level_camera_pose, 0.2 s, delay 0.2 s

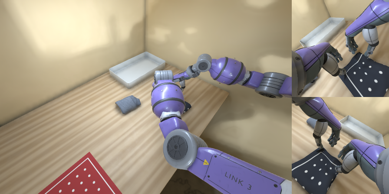R 183 536 557, -3 97 -23, -81 11 58, 32, tips 15 23 124, 21 70 126, 4 70 125, -13 71 122. L 107 535 521, 23 97 -5, 28 -11 -95, 32, tips 15 -24 125, 21 -70 125, 4 -70 125, -13 -71 121. Base. Camera 596, 1 72 69, 100 -2 0
R546634389497597477419511558032t500500500i500500500m500500500r500500500 L527634380523597495528489405032t500500500i500500500m500500500r500500500 B500500500

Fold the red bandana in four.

R546632389494598480419507558032 L527632380520598499528493404032
